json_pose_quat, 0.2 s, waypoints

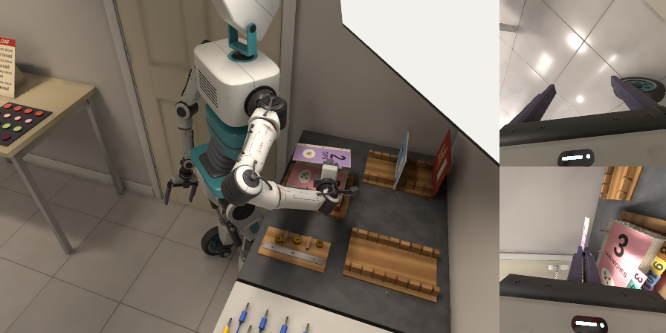R 252 -310 976, 62 74 -25, -15 -19 -97, 4. L -180 326 393, -34 0 -94, 94 3 -34, 128. Base. Camera -441 -1080 1860, 33 67 -67, 89 -45 -2
{"right": {"position": [0.252, -0.310, 0.976], "rotation": [0.576, -0.743, 0.267, -0.211], "gripper": 0.004}, "left": {"position": [-0.180, 0.326, 0.393], "rotation": [0.125, -0.687, -0.705, 0.120], "gripper": 0.128}, "base": [0.000, 0.000, 0.000]}

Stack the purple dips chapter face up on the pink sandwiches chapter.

{"right": {"position": [0.252, -0.310, 0.977], "rotation": [0.578, -0.742, 0.267, -0.210], "gripper": 0.000}, "base": [0.000, 0.000, -0.087]}
